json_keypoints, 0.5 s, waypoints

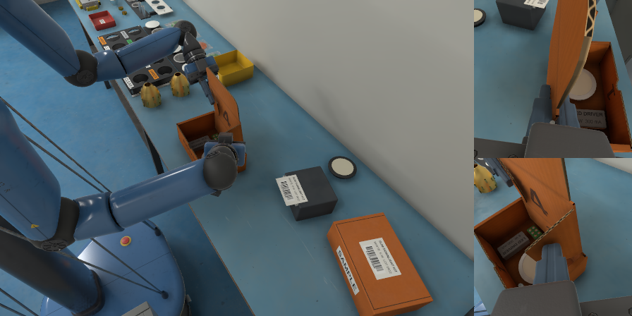R 482 -115 959, 48 70 -53, 83 -56 0, 0. L 530 62 960, 1 -83 -56, -99 7 -12, 8. Base. Camera 218 -615 1578, 32 55 -77, 87 -50 0
{"right": {"points": [424.6, -198.9, 1023.0, 473.5, -109.4, 959.1, 490.0, -120.7, 959.0]}, "left": {"points": [529.5, 161.2, 1027.4, 516.3, 63.2, 958.0, 544.4, 61.1, 961.4]}, "base": [0.0, 0.0, 0.000]}

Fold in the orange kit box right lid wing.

{"right": {"points": [390.9, -200.2, 982.7, 439.2, -110.3, 918.7, 456.1, -121.8, 918.6]}, "left": {"points": [446.6, 159.6, 994.4, 478.7, 61.7, 932.2, 493.8, 60.3, 945.4]}, "base": [-0.1, 0.0, 0.000]}
